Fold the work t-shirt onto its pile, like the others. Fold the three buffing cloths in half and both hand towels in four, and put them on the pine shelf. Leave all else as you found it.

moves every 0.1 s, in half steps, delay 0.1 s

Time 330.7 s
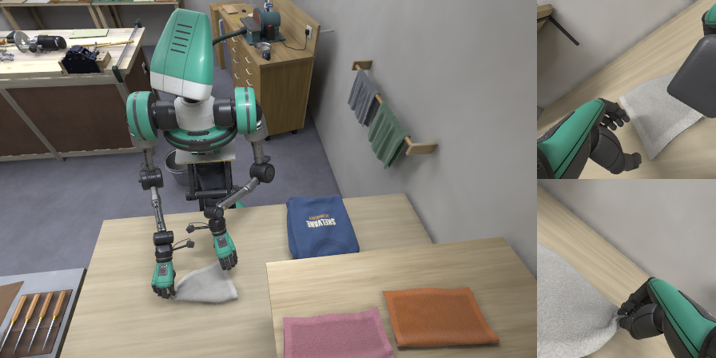C550 R411772325503596471511471405000t511538624i521549625m501553628r487547622l472549609e369735439 L456767356501600497462503592055t515488625i521418625m504418625r487418622l472415610e496733449

hold
R499500498506504501500 L498500501500502500500
R498500497512506500500e498490479 L494504502500506500500
R498498494519510500500e493484464 L490508499500510500500
R498500494523514502500e496480457 L489510498503514501500
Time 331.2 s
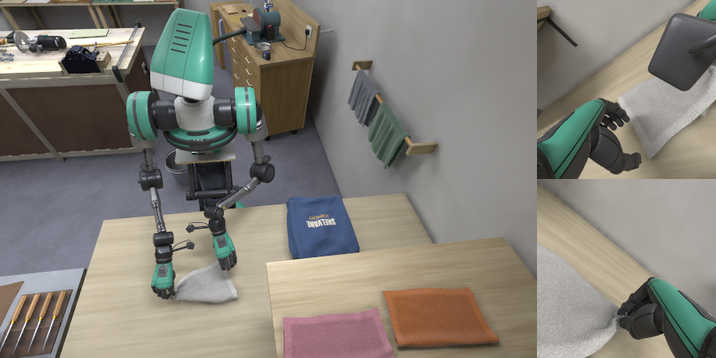C550 R410772325502597476508476403000t511538624i521549625m501553628r487547622l472549609e369734437 L455768356501600497465503594055t515488625i521418625m504418625r487418622l472415610e497733449

R498502494522512500500 L487514499503512501500
R497500495516508499500e499484469 L484514498500508500500
R498498497510506501500 L482518498500506500500e498498494
R496498498507506500500e492490481 L483518497e503496491
R499500498506504498500 L487522499500502500500e506496491
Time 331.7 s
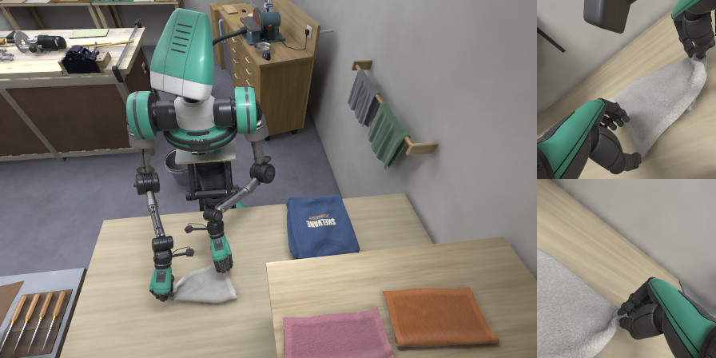C550 R410772324500600491499491400000t511537624i521549625m501553627r487547622l472549609e369730428 L451772356501600498473502596055t515488625i521418625m504418625r487418622l472415610e497732448

R499500498504502499500e491492487 L492522498e506496491
Re493494490 L494518499
L497512499
L497506499
L498502501
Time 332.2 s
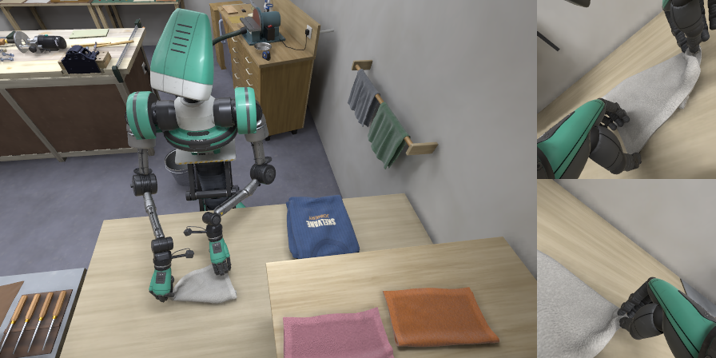C550 R410772323500600494497494400000t511537624i521549625m501553627r487547622l472549609e367728425 L449777355501600498474502596055t515488625i521418625m504418625r487418622l472415610e497732447

R500500500
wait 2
L500502500
L500504500
L500506500
L500506500
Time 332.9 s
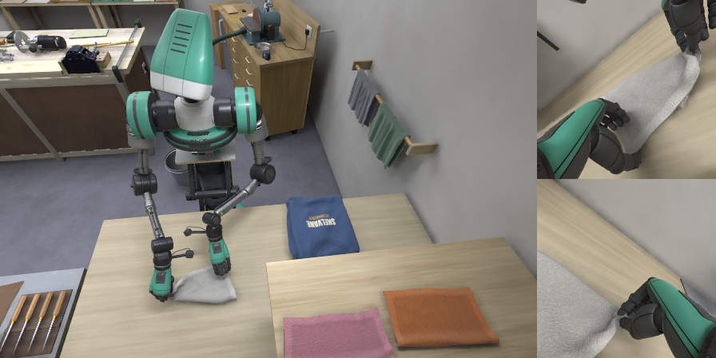C550 R410772323500600494497494400000t511537624i521549625m501553627r487547622l472549609e367728425 L449778355501600498474502596055t515488625i521418625m504418625r487418622l472415610e497732447

L500506500
L500508500
hold
Lt501500500m500499501
hold
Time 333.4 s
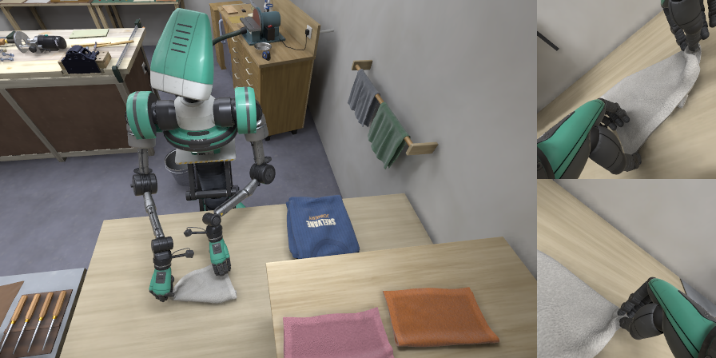C550 R410772324500600494497494400000t511537624i521549625m501553627r487547622l472549609e367728425 L449778355501600498474502596055t514489624i521418625m504419625r487418622l472415610e497732447

Lm500498501
hold
Lt501500500
Lt501498500i500502500m500501500r500501500l500501500
L499506503t501494500i500503500r500506500l500507500
Lt501487499i500506500m500503500
L501506504t502477496i500512499m500506499
L501506504t502471493i500516498m500510499r500503500l500503500
L499506506t502478494i500515498m500511499r500506500l500505500
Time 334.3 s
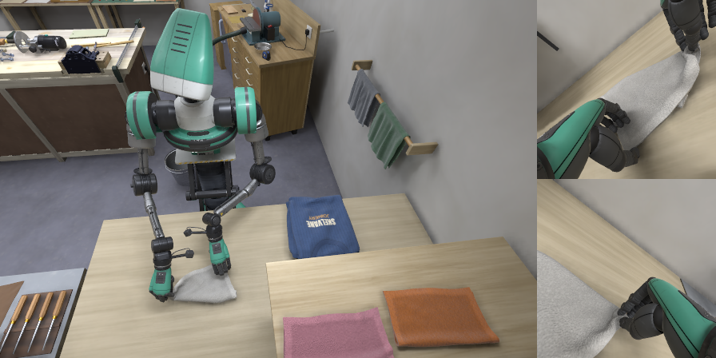C550 R410772324500600494497494400000t511537624i521549625m501553627r487547622l472549609e367728425 L449778355501600497474503596039t516476623i521423625m504421625r487424622l472422610e497732447

L499506506t500491498r500508500l500507500
L499506506t499503502i500504500m500505500r500508500l500508500
Lt499506503m500503500r500507500l500507500
L501508504t499508503i500500501m500501501r500502500l500503500
L501508504t499510503i500498501r500499500l500499500
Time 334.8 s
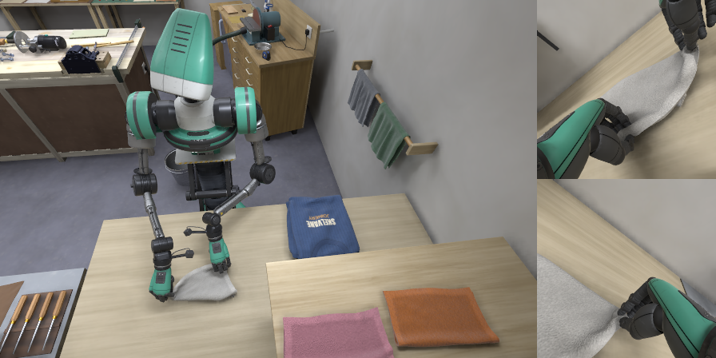C550 R410772324500600494497494400000t511537624i521549625m501553627r487547622l472549609e367728425 L449779356501600497474503596011t516461620i521436624m504433624r487434622l472432610e497732448

L500508507t499512503i500496501m500498502r500496500l500497500
Lt499507502i500498501m500500501r500499500l500499500
L501508504t500499501m500499501r500504500l500504500
L501508504t501491499i500503500m500501500
L502508506t502481495i500508498m500504499
